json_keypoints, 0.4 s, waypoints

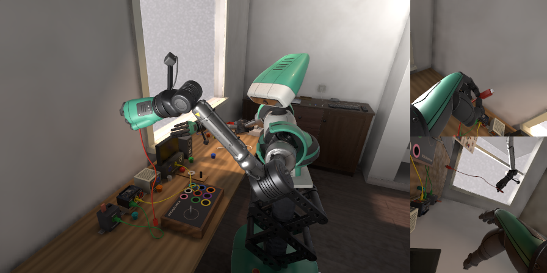R 572 52 278, 90 41 -14, -34 87 34, 96, tips 15 -12 123, 21 106 124, 4 106 125, -13 107 122, -28 104 102. L 507 487 536, 46 -73 -51, -85 -53 0, 0, tips 17 -38 107, 19 -53 108, 6 -44 65, -10 -42 57, -21 -41 52. Base. Camera 177 1050 746, 20 -89 -41, -98 -22 0
{"right": {"points": [463.6, 3.0, 294.6, 591.8, 1.3, 258.0, 552.0, 102.7, 297.9], "thumb": [15.0, -12.1, 123.0], "index": [21.1, 105.7, 124.2], "middle": [4.0, 106.4, 125.3], "ring": [-12.5, 106.8, 121.6], "little": [-28.1, 104.4, 102.2]}, "left": {"points": [451.2, 574.5, 597.4, 498.1, 481.9, 536.2, 515.0, 492.6, 536.3], "thumb": [17.3, -37.6, 106.5], "index": [19.1, -53.5, 108.2], "middle": [6.4, -44.2, 64.5], "ring": [-9.9, -42.2, 57.0], "little": [-21.4, -41.1, 51.7]}, "base": [0.0, 0.0, 0.000]}

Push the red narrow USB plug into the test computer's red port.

{"right": {"points": [463.7, 3.1, 294.4, 591.8, 1.4, 257.6, 552.1, 102.8, 297.6], "thumb": [14.9, -12.0, 123.1], "index": [21.1, 105.6, 124.3], "middle": [3.9, 106.3, 125.3], "ring": [-12.6, 106.7, 121.6], "little": [-28.2, 104.3, 102.2]}, "left": {"points": [459.0, 646.8, 560.1, 503.2, 550.1, 503.7, 520.8, 560.3, 503.5], "thumb": [18.2, -42.2, 104.8], "index": [19.9, -49.3, 105.9], "middle": [6.4, -44.1, 66.7], "ring": [-9.9, -42.2, 59.2], "little": [-21.4, -41.1, 53.9]}, "base": [0.1, 0.1, 0.000]}
